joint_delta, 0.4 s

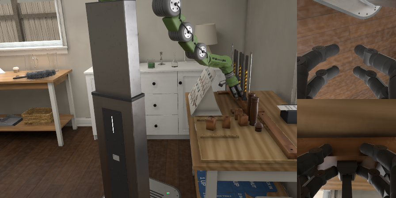R joints 14 35 0 40 143 68 120, 630 -405 827, 22 -33 -92, 83 56 0, 38, tips 18 -27 146, 18 27 147, -18 21 145, -18 -20 144. L joints 49 -15 1 56 144 68 144, 76 288 607, -36 -2 -93, -88 -33 34, 20, tips 18 18 146, 18 -18 146, -18 -18 146, -18 18 146. Torso joints 842. Base. Camera -1099 -920 1402, 77 56 -31, 58 -82 -5

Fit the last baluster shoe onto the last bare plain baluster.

R489438547577478583465501t500500500i500501500m500492497r500507498 L503500500500500499498500t500500500i500500500m500500500r500500500
